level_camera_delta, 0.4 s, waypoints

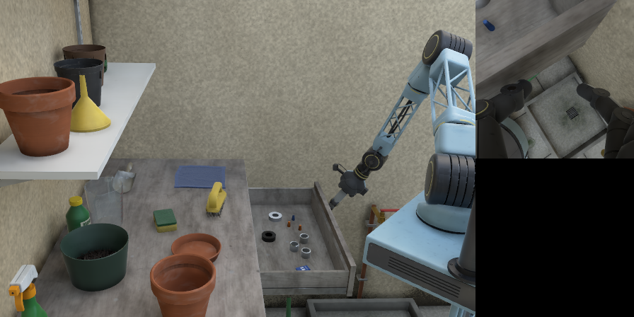R 419 936 1706, -42 87 27, 54 0 84, 65, tips 0 -45 175, 30 124 157, 0 43 178, -30 125 157. Camera 993, 1 40 92, 100 -2 0

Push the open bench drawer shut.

R469501499502498503501t500500500i500500501m500501500r500499501
